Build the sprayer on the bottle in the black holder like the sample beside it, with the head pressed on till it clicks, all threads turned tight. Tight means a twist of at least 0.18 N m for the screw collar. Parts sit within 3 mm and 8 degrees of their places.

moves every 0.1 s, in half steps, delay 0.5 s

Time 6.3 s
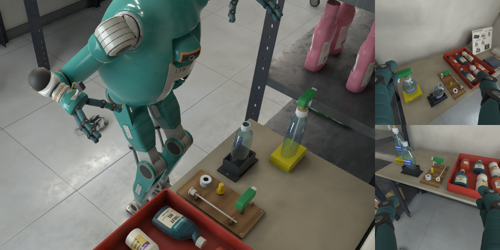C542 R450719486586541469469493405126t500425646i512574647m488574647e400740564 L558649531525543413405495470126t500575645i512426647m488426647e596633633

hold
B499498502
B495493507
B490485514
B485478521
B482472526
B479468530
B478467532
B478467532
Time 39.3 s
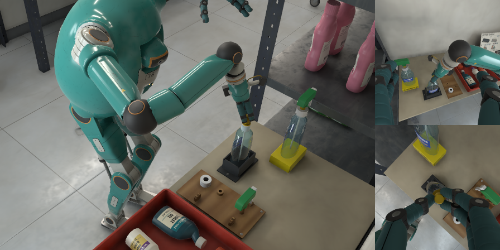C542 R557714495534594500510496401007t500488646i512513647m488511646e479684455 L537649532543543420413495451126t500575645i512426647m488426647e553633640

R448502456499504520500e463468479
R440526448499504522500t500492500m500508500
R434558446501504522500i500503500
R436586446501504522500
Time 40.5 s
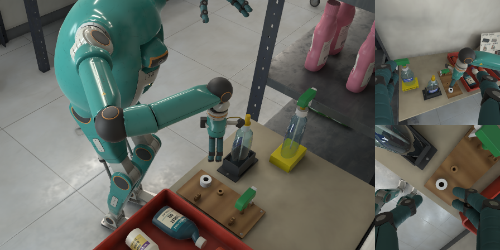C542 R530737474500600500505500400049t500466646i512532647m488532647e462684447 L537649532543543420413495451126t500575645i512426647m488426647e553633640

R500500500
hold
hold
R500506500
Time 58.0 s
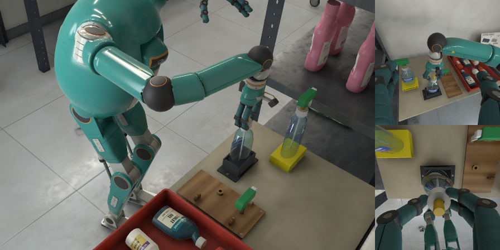C542 R558719494500600499439499421027t500478645i512521646m488523646e491671464 L537649532543543420413495451126t500575645i512426647m488426647e553633640

R500500500502610500500
R500500502502612500500
R498500502500612500500
R498500502500610502500
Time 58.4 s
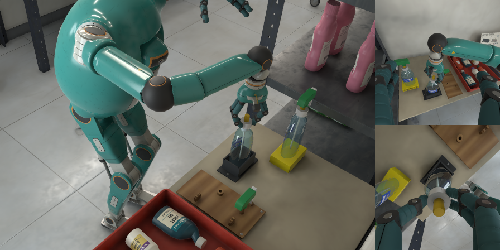C542 R558719494500600499400500492027t500478645i512521646m488523646e491671463 L537649532543543420413495451126t500575645i512426647m488426647e553633640

R500500500500610502500
R500500502500612500500
R500500502500608500500
R500500500500590500500
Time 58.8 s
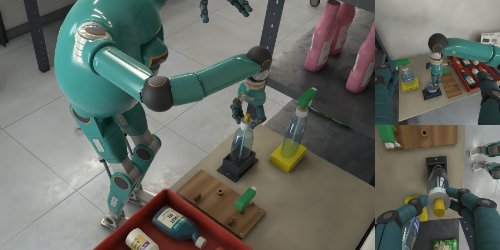C542 R558719494500600500434500575027t500478645i512521646m488523646e490671463 L537649532543543420413495451126t500575645i512426647m488426647e553633640

R500500502500570500500
R500500502500540500500
R500500500
hold
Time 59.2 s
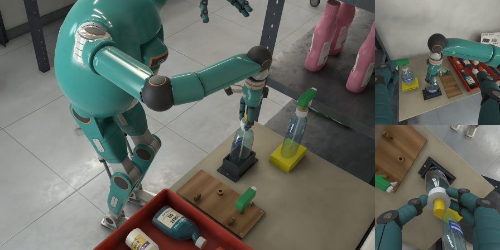C542 R558720494500600499511501599027t500478645i512521646m488523646e490670463 L537649532543543420413495451126t500575645i512426647m488426647e553633640

hold
R500500500500494500500t500511497i500492498m500491498
R500500500500486500500t500500499i500499500m500499500
R500500500500472500500t500499500i500501500m500502500
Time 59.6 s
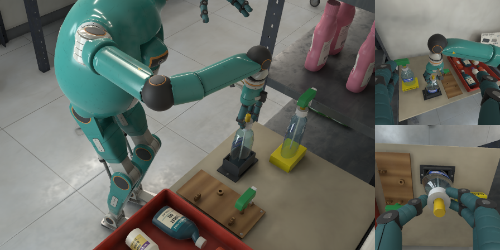C542 R558720495500600499558501581027t500478645i512521646m488523646e490670463 L537649532543543420413495451126t500575645i512426647m488426647e553633640

R500500500500454500500t500498500i500503500m500503500
R500500498500426500500t500497500i500504500m500504500
R502500498500402500500t500495500i500506500m500505500e500494500
R502500498500392500500t500495500
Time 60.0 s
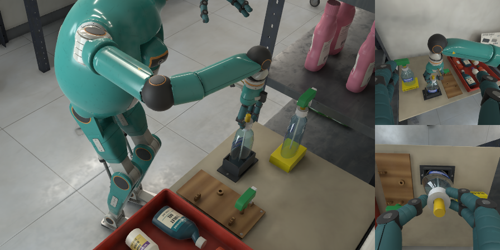C542 R558720494500600499558501582028t500478645i512521646m488523646e490670463 L537649532543543420413495451126t500575645i512426647m488426647e553633640

R502500500500390500500t500497500m500501500
R502500500500390498500
R500500502500388498500
R500500502498388500500
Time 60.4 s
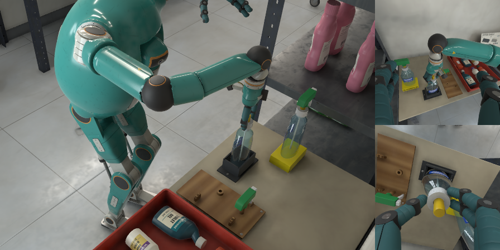C542 R558720494500600499526501597034t500475645i512524647m488526647e490670463 L537649532543543420413495451126t500575645i512426647m488426647e553633640

R500500500498390500500
R500500500500390500500
R500500498500390500500
R500500500500390500500
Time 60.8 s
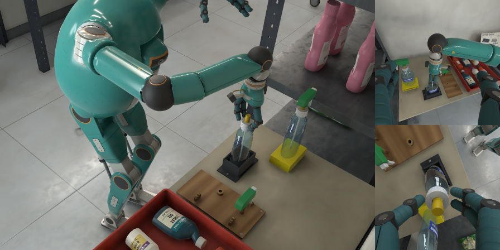C542 R558720494500600500447500585042t500470645i512529647m488529647e491670463 L537649532543543420413495451126t500575645i512426647m488426647e553633640

R500500500500390498500
R500500500500388498500
R500500500500388500500
R500500500500390500500
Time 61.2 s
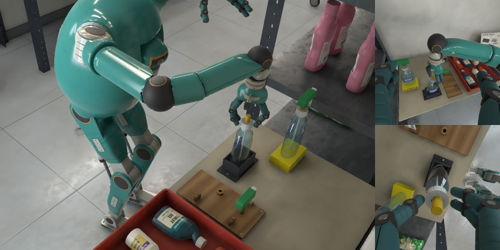C542 R558720494500600499404500529042t500470645i512529647m488529647e491671463 L537649532543543420413495451126t500575645i512426647m488426647e553633640

R500500500500390500500
R500500500500390500500
R500500500500390500500
R500500500500388498500
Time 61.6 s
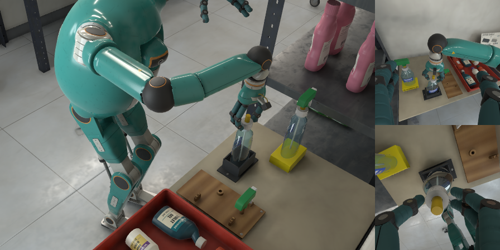C542 R558720494500600499420500440042t500470645i512529647m488529647e491671463 L537649532543543420413495451126t500575645i512426647m488426647e553633640

R500500500500388498500
R500500500500390500500
R500500500500390500500
R500500500500390500500
